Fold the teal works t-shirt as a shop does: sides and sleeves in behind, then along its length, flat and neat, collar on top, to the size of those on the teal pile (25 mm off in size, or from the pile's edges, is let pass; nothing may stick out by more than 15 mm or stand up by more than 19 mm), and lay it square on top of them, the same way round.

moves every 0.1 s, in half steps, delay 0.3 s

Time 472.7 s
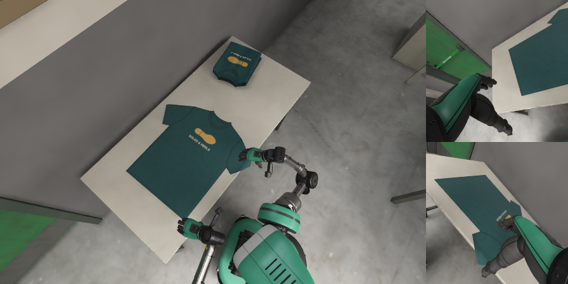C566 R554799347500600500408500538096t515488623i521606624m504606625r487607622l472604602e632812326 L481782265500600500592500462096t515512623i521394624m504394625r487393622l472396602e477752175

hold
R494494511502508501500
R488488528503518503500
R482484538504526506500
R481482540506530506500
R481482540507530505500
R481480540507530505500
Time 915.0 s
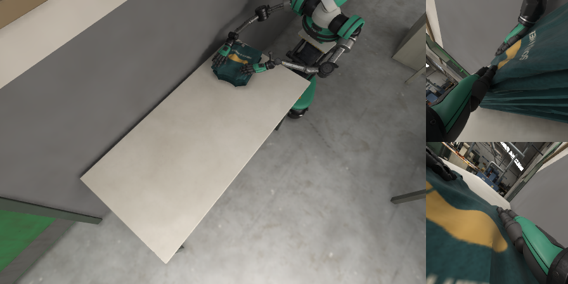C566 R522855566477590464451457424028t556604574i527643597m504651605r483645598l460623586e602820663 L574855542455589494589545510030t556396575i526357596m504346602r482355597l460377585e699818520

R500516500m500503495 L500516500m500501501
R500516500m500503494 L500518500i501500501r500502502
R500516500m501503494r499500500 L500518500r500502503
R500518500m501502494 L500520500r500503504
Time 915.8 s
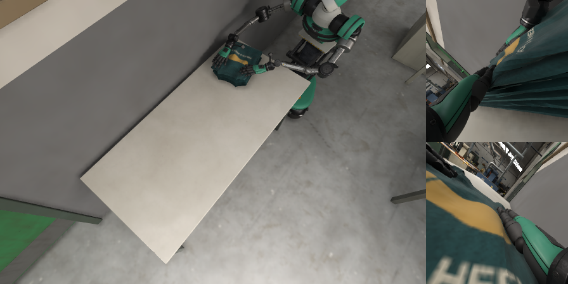C566 R522858566476590463451456425031t555604574i527644596m505657596r482646596l460623586e602821662 L574857542453588495588547510029t555395573i527356596m504346601r482353595l460377585e699820521

R499528502m500494509 L500528500t503502502i500501501r500506506
Ri500498503m500495508r501498502 Lt504503503m500503503l501501500
R500530500t501498502i499497503m499497504 L500528500r500506506
R500532500m499497504r501497503 L500530500i501503503m500503504r500507507
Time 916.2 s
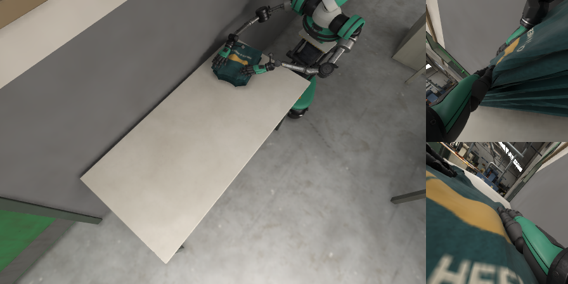C566 R522858566477590463451456425030t555605574i527645595m505655598r482646596l460623586e602821661 L574857542452588495587548510029t553395573i527355596m504346601r482353595l460377585e699821521

Ri499497503 Lt504504504l500501500
Rm499497504 Lr500507508
Rt502498501i499497504m500496505 Lt505504504i500503503l500501501
R501534503t503498501 L500532500t505504504m501503504r500508509
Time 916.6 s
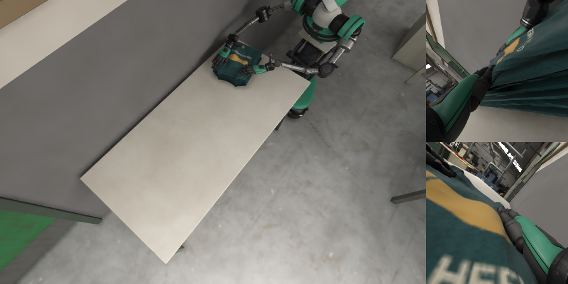C566 R522858566477590462451456425030t554604574i527644596m504655600r482645597l460623586e602821661 L574857542452588495587548510029t554395573i527356596m504346601r482354595l461377584e699821521

Rm500496505
Rr501498503 Lt504504504m501504504r501508509l500500502
Rm499495506 L499532497t504504504m501503503
Rt503498502i499496504r501497503 Lr501508509
L501532498i500501502m501503503l499501501
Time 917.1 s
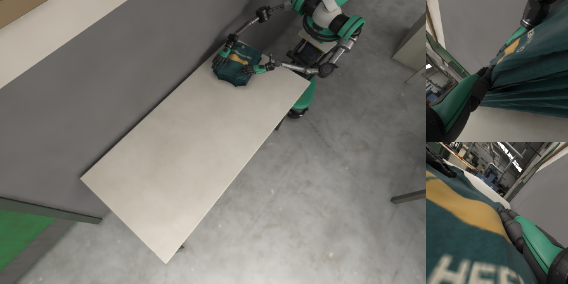C566 R522858566477590462451456425031t554604574i527644596m505655600r482645597l460623586e602821661 L574857542452587495587548510029t556396574i527357597m504346602r482354596l460378585e699821521

Rt503498501m499494506
R499534502i499497504 Lr501509509l500501500
Rm500494506 Ll500501500
Rt504499501 Ll500501500
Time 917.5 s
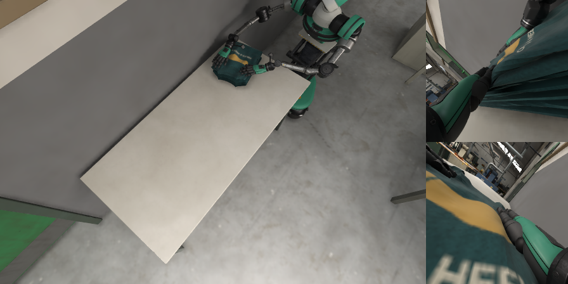C566 R522858566476589462451455425030t555604575i527643596m504654601r482645597l460623586e603821661 L574857542452587495587549510029t556396574i527357597m504347602r482354597l460378587e699821521

Lt504504503l499498496
Li500502501m501502502l499497495
R499536502 Ll499497494
Ll499497494
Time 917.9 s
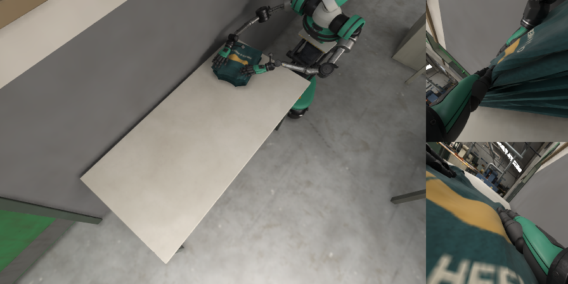C566 R522858566476589462451455425030t556603574i527644597m504654601r483644598l460623586e603821661 L574857542452587495587549510029t555396575i527357597m504347602r482355597l460380589e699821521

Rt501499501 Li500501501l500499496
Ri499496504m500494507 Ll500498494
Rr501499502 Ll499497493
Rt501499501 Li500501501l500500501
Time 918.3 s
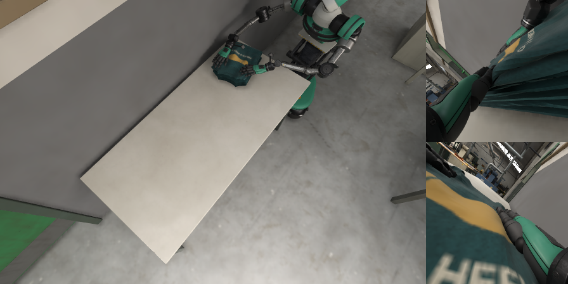C566 R522858566476589462451455425030t557603574i527644597m504654601r483644598l460623586e603822661 L574857542452588495587548510029t555396575i527357597m505347602r483355597l460377585e699821521

Rt500499501 Lt505503502m500502502l500501503
Ri499497503
Rt499500501 Ll500501502
hold
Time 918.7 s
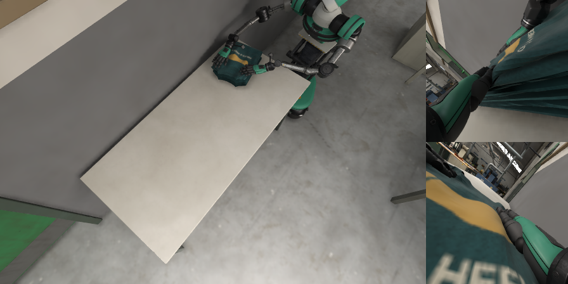C566 R522858566476589462451455425030t556604574i527643597m504654602r483645598l460623586e603822661 L574857542452588495587548510029t555396574i527357597m505347602r483355597l460376583e699821521

Rt498500501r500498501 L500534500t504504503i499501502r500510509
hold
Rm500493506 Li499501502
Rt498500500 Lm500502503l501501501
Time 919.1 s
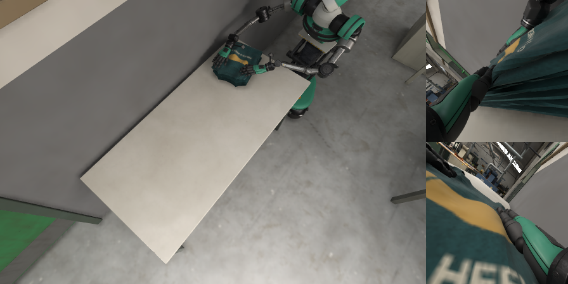C566 R522858566476589462451455425030t555604574i526643597m504654602r482645598l460623586e603822662 L574857542452587495587548510029t556396574i527357596m505347602r483355597l460377584e699821521

Rt498500500
Rt498501500m500494507
R499536502t497501501 Lr500510510
Ri500497504
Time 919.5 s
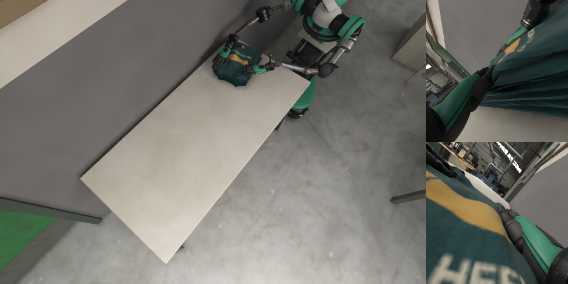C566 R522858566476589462451455425029t552604574i526643597m504653601r482644597l460623586e603821661 L574857542452587495587548510030t555396574i527356597m505347602r482355597l460377585e699821521

Rt499500501 Lt506504503
Rr501499502
Rt499499501 Lt504504503r500510511
Rm501493507 Lm499502502
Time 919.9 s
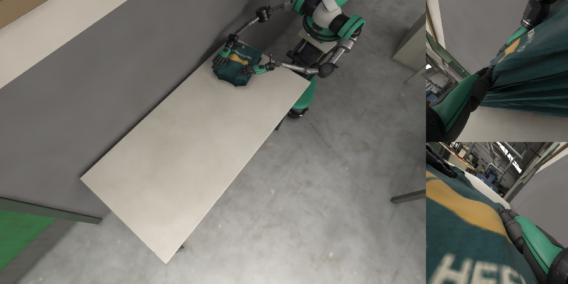C566 R522858566476589462451455425028t552605574i526644597m504654602r482644597l460623586e603822662 L575857542452587495587548510030t555396574i527356597m505347602r482355597l460377585e699821521

Lt503503503
Rt499500501 Lt502503503
Rt500500501i500497503 Lt501502503i500501501
hold
Lt500502503m500502502
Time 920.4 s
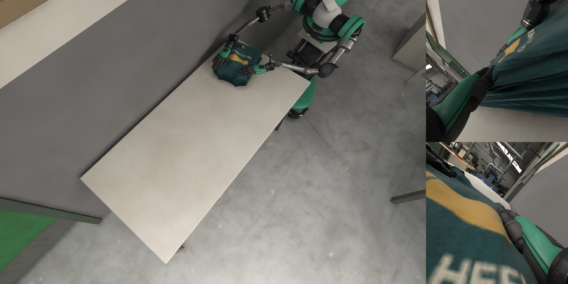C566 R522858566476589462451455425028t552605574i527643597m504653602r483645598l460623586e603822662 L575857542452587495587549510029t553396574i526356597m504347602r482355598l460377585e699821521

Rr500499501 Lt499502503r501510510l499500500
hold
Lt498501504m501501502
R497534501 L499532497t497501504i501502501
R499522502 L499524497t498501503l501500500
R499506504 L499512497500500489500t499502503m501502501r502510509
R499494504505500498500 L498502499m501501500
R500482506505500498500 L501494503t500501501i500501502m501501501r502509508
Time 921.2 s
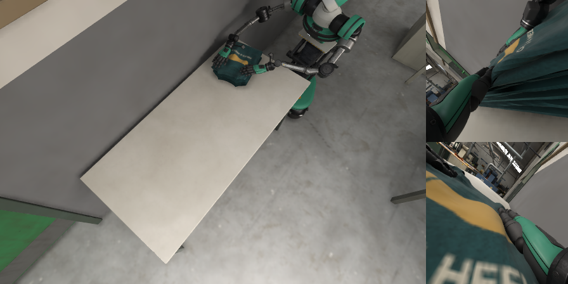C566 R522858566476589462451455425028t552605574i527643597m504653602r482645597l460623586e603821662 L575857543452587495587549510029t551395575i526357597m504346602r481355598l459377585e699821521

R505476510505500498500i500499501m500496505 L504490508501500492500t499500500r502507507
R507474515t502500500i500500499r500501499 L508484513t499499499i500499500m500499500
R512476526t504499500i500502498m500500501 L513480524499500496500t500499499i500499499r502504504
R518478534i500502497m500503496 L516480531t503499498r502501501
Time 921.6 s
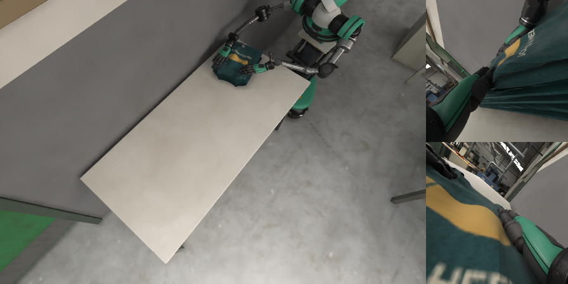C566 R522855567477591465451458424025t551605575i527641600m505649606r483644598l460623586e602820664 L575855543454589494588546510029t551397577i527358598m505347603r482359601l460377585e699819520

R520484539503500499500t502500499i500502498m500504495 L519484537501500496500i500499499m500499498r501499499
R519490541t502500499m500504495 L521492537t504500499m500498498r500496496
R520500544 L520500539r499494494e502502501
R520506545501502498500t499500500 L522506540
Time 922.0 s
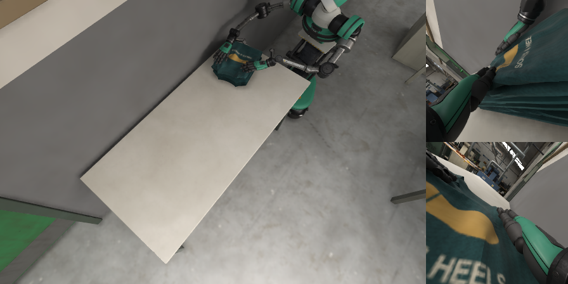C566 R525850573477591466450459424027t555604575i527643597m505650606r482645597l460623586e602817673 L577851548456590494589544510029t552396575i527357597m505346602r484362605l460377585e699818519

R520512544t499500500 L521510537499502497500t501500500r499496496
R519514537 L518514532m500501501
R512516521 L512514521
R505516508 L505516508t501500500
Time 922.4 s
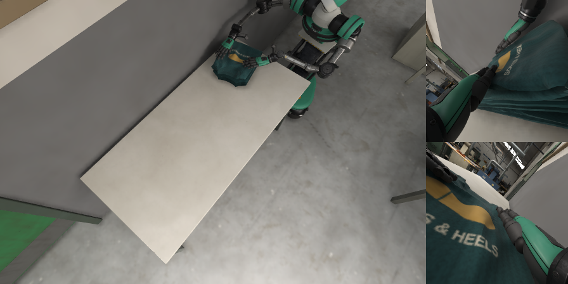C566 R529850582477592467449460424029t556604574i527643597m505653603r482645597l460623586e605814683 L582851556458590495590543510030t556396575i527356597m505345600r483356599l460377585e700819520

R504520501 L501516503t499500500m500501501
R504522499 L500518500
R504522499 L502518501t500499500
R504520499 L502518501t501500500r500501501
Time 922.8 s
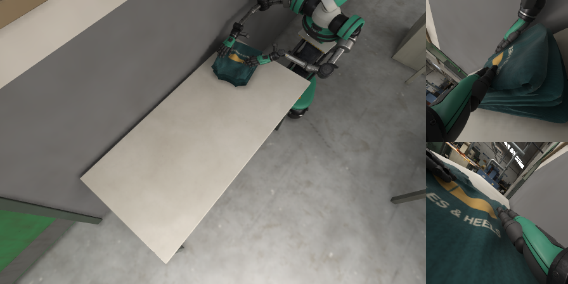C566 R531853586477592467449460424029t556604574i527643597m505653602r482645597l460623586e606814686 L584854560458591494590542509030t557397575i527356597m505346601r483355597l460377585e700821521

R503516499 Lt497499500
R501510498503500499500 L500508500501500498500t499500500
Rm500499501 Lt500501500r500502502l500501501
Ri500499501m500499502r500499501 Lt501501500i500501501m499501501
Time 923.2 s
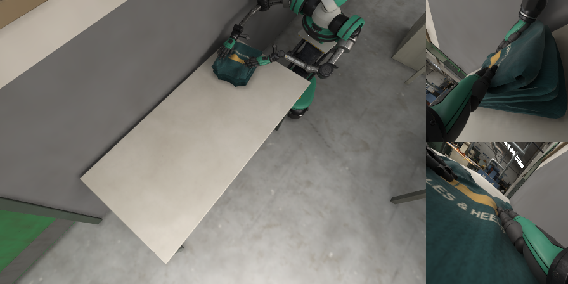C566 R532857586477591466449459424030t556604574i527644596m504654601r482645597l460623586e607815686 L584856560458591494590542509030t557396574i527356596m505346601r482354596l460377584e701823522

Rt500500501m500498502
R502510501i500499502 L500510500
R502514501m500497503 L500514500t500500501r500502503
R500518500i501498502 L501518498i500501501m500502502
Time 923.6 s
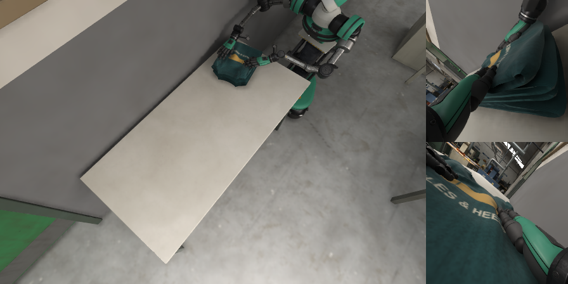C566 R532857586477591467449459424031t555604574i526644596m504655600r482645597l460623586e607815686 L584856560458591495590542509030t555396574i527356596m504346601r482354596l460377585e701823522

R500520500t501499500 L501520498t501500501r501503504
R502524501i501498503m500496505 L501522498r501504504l500501502
R502526501t500500501 L501524498i500502502
R502526501i501497504m500495506 L501524498t501501501m500503503
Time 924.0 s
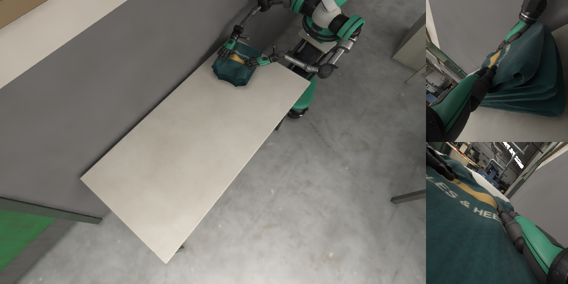C566 R532857586477591466449459424031t556604574i526645596m504655600r482645597l460623586e607816686 L584857560457590495590543509030t555396574i527356596m504346601r482354596l460377584e701824522

R502528501t501499501i501497503 L501526498t502502502i500503503r501505505
R501530503m500494507 L501526498t501502502m501503504
R501530503t502499502i501496504r501498502 L501528498m501504505r501505506
R501532503m500493508 Lt501502503i500503504r501505506
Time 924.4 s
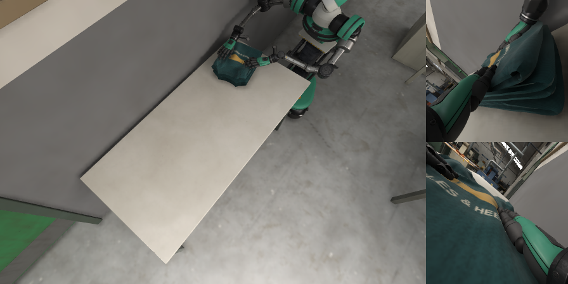C566 R532858586476591465449458425031t555605574i526645595m504655599r482645597l460623586e607816686 L584857560456590494589544509029t555395573i527356595m504346600r482354596l460376585e701824522

Rt502498502i501495505 Lt502502503
Rt502498502i501495505m501492508 L501530498r501506506
Rt502498502i501495506m501492509 Lt502503503i500504504m500505505r501506507
R501534503m500492509r500498502 Lt503503503m500505506
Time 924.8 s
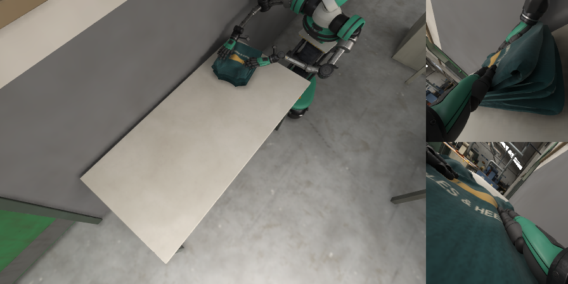C566 R532858586476590465449457425031t555605574i527645595m504655600r482645597l460623586e607816686 L584857560456590495589545509030t555395573i527356596m504346601r482354596l460376584e701825522

Ri501495506m500491509 Lt502503504r501506507l501502502
Rt501498502r500498503 Li500504504
Ri501494506m500491509 Ll501503502
Lm501505505r501506507
R501534503t502498502m500491510 Lr501507507
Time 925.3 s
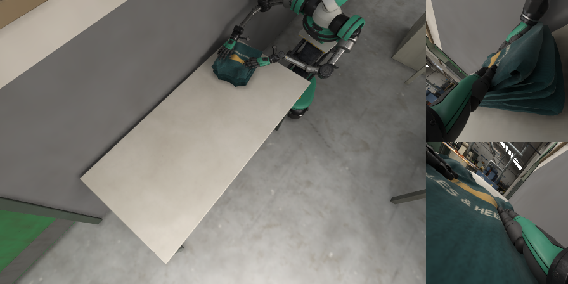C566 R532858586476590464449457425030t556604574i527644596m504655600r482645597l460623586e607816686 L584857560455589495589545509029t556396574i527357596m504346601r482354597l460377585e701825523

Li501503504
Rm500490510 Ll500502503
Rt502498502i500494506r501499501
Rm500490510
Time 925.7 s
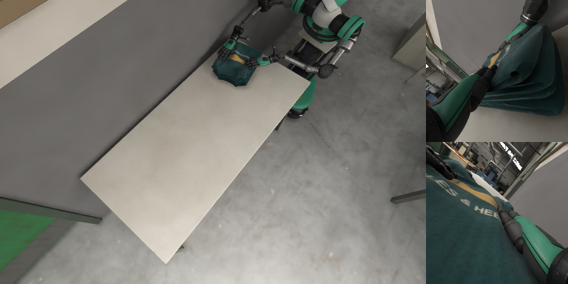C566 R532858586476590464449457425030t555604574i527644596m505654601r482645598l460623586e607816686 L584857560455589495589545509029t556396574i527357597m504347602r482355597l460378585e701825523

hold
Ri500495506 Li500503504
Ll501501502
Rt503498501 Lt501503503
Li500503503
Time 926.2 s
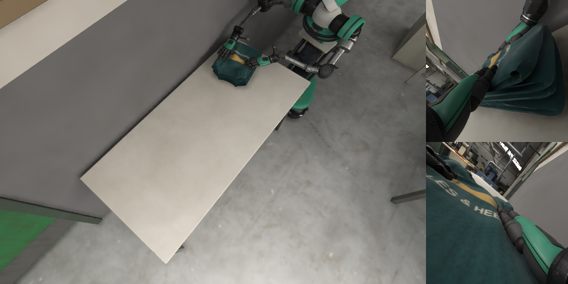C566 R532858586476590464449457425030t555604575i527643596m505654601r483644598l460623586e607816686 L584857560455589494589545509029t556396574i527357597m504347602r482355597l460378586e701825523

Rt502498501m499490511
Rt501499501 Li500502502l500501500
R501536503r500500501 Lt503503503i500503503l500501501
Rt500500501
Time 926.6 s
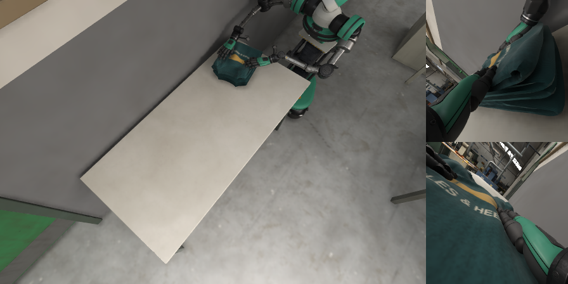C566 R532858586476590464449457425030t555604575i527644597m505654601r483644598l460623586e607816686 L584857560455589495589545509029t554396574i527357597m505347602r483355597l460377586e702825522

Rt499500501m499489510 Li500503503l500501501
R501536503r500499500 Lm500504505
Rt498500501r500500499
Rr500499500
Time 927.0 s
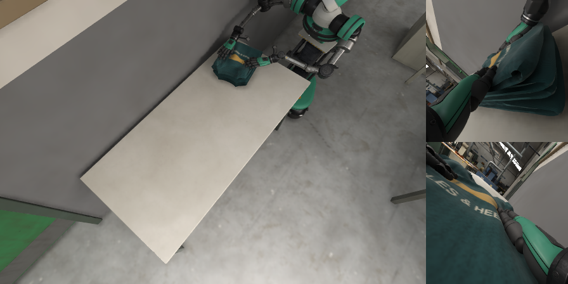C566 R532858586475590464450456425030t555604574i527643597m504654602r482645598l460623586e607816686 L584857560455589495589545509030t555396574i527357597m505347602r483355597l460377585e702825522

Rt498500501
Rt498500501m500489511r500499501 L501534498
Rt498500501
Rm501489511 L501532498t503503502
Li499502503
Lr500506507
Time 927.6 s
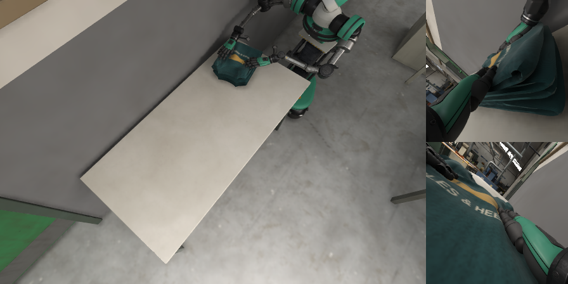C566 R532858586476590464450456425029t553605574i526644597m504654601r482645597l460623586e607816686 L584857560455589495589545509030t555396574i527357597m505347602r483355597l460377585e702825522

Rr501500501 Lt503502502
Ri501494506 Lt501502502
Lt499501502i499502502m499505504
Lt496500503r500506506
Rm501489512 Ll499501501
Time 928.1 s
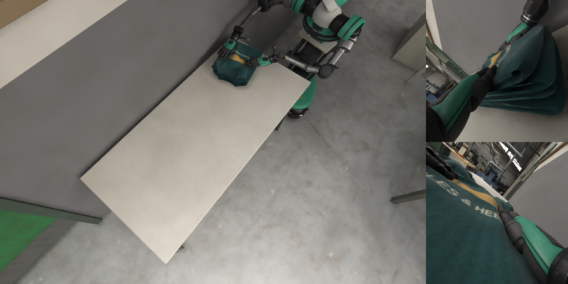C566 R532858586475590464450456425029t553605574i526644597m504654601r482645597l460623586e607816686 L584857560455589495589545509030t555396574i527356597m505347602r483355598l460377585e702825522

Li500503502m500504504
Ri502494506m501488512r500499501
L499532496l501501502
Lm501504505
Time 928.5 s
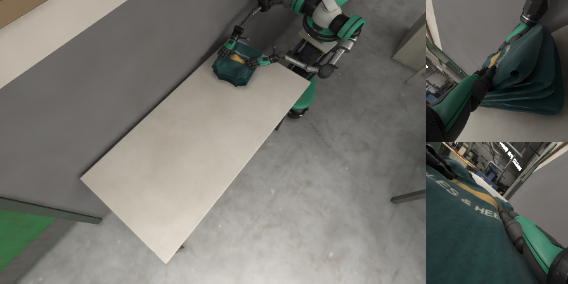C566 R532858586475590464450456425029t553605574i526643597m504654602r483645597l460623586e607816686 L584857560455589495589545509029t553395574i526356597m503347602r481355597l459377585e702825522

Ri501495505r500499501 Ll501502502
Rm501488511 Li501503503l501501501
Lm502504505r502506507l501501501
Lt498501502i501503504
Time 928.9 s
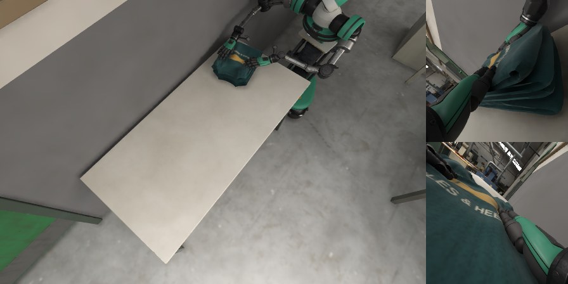C566 R532858586475590464450456425028t553605574i527643597m504653602r482645598l460623586e607816686 L584857560455589495589545509029t553395574i526357596m503347602r481355597l459377585e702825522

Ll501502501
Rm501489511
Rt498499502r500499500 Li500502503r502507506l501502501
Lt497500502l501501502
Ll501502503
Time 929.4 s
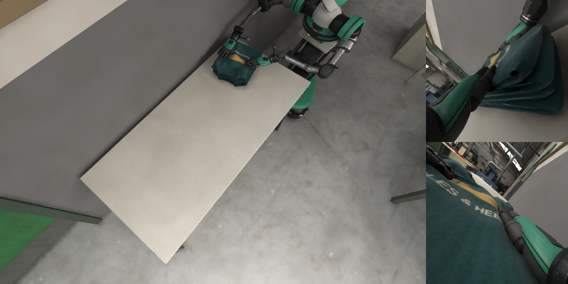C566 R532858586475590464450456425028t553605574i527643597m504653602r482645598l460623586e607816686 L584857560455589495589545509029t553396574i527357597m504347602r482355598l460377585e702825522

Rm501488511
Rt498500501r500500501 Lt498501502l501501502
Ri501496505
Ll501501501
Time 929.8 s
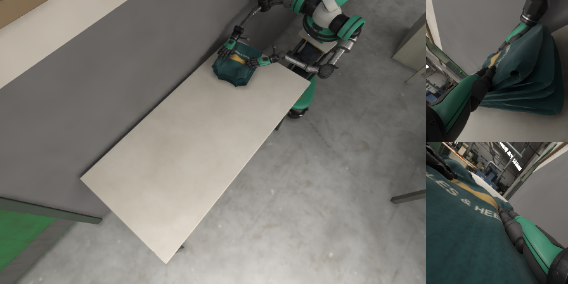C566 R532858586475590464450456425029t552604575i527643597m504653602r482644597l460623586e607816686 L584857560455589495589546509029t552395574i527356597m504347602r483356597l460378585e702825522

Lt497500503
Rt499500501 Li500503503r501506507
Lt498501503
Ri501495505 Lt499501502r501506507
